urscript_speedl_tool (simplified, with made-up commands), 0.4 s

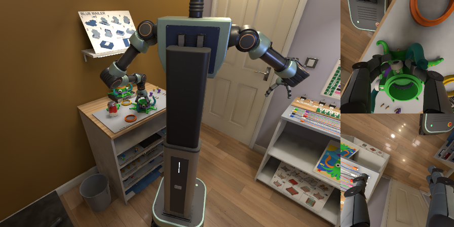R 779 547 1108, 0 100 0, -97 0 25, 126, tips 0 -75 146, 12 74 147, -12 74 147. L -212 699 1201, 2 100 -3, -98 3 17, 32, tips 0 26 146, 12 -21 146, -12 -25 147. Base. Camera 1625, 1 54 84, 100 -1 0

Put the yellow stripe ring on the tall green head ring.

right: speedl(in_tool([0.000, 0.000, 0.000, 0.00, 0.00, 0.00]), a=5)
right: rq_move(0)
right: set_thumb([0.000, 0.000, 0.000])
right: set_index([0.000, 0.000, 0.000])
right: set_middle([0.000, 0.000, 0.000])
left: speedl(in_tool([0.000, 0.001, -0.009, 0.00, 0.00, 0.00]), a=5)
left: rq_move(165)
left: set_thumb([0.000, 0.020, 0.000])
left: set_index([0.000, -0.023, 0.000])
left: set_middle([0.000, -0.019, 0.000])
set_base([0.000, 0.000, 0.000])
